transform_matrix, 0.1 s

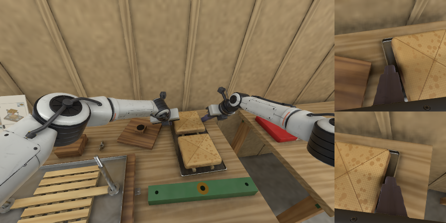R 741 -210 783, 48 32 -82, 28 -94 -21, 0. L 709 -11 782, 56 -16 -82, 2 -98 20, 0. Base. Head 0 38. Camera 156 0 1296, 79 0 -62, 0 -100 0
right matrix: 0.831 0.280 0.481 0.741 0.129 -0.937 0.323 -0.210 0.541 -0.207 -0.815 0.783; gripper: 0.000
left matrix: 0.831 0.015 0.556 0.709 0.126 -0.979 -0.162 -0.011 0.541 0.205 -0.815 0.782; gripper: 0.000
base: 0.000 0.000 0.000
head: 0.002 0.663

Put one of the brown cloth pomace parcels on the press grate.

right matrix: 0.830 0.280 0.482 0.740 0.129 -0.938 0.322 -0.201 0.542 -0.205 -0.815 0.780
left matrix: 0.831 0.016 0.557 0.710 0.127 -0.979 -0.162 -0.021 0.542 0.205 -0.815 0.779
